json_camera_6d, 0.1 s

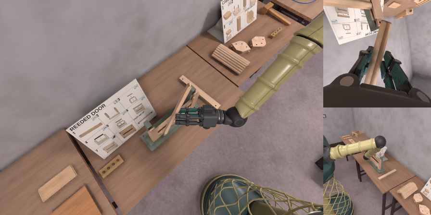R 77 37 648, -100 -1 8, -7 53 -84, 31. Base. Camera 952, -3 -39 -92
{"arm": {"position": [0.077, 0.037, 0.648], "rotation": [0.036, 0.845, 0.533, -0.068, 0.535, -0.842], "gripper": 0.031}, "base": [0.000, 0.000, 0.000]}

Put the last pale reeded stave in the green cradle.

{"arm": {"position": [0.074, 0.035, 0.662], "rotation": [-0.072, 0.956, 0.284, -0.144, 0.272, -0.952], "gripper": 0.000}, "base": [0.000, 0.000, 0.000]}
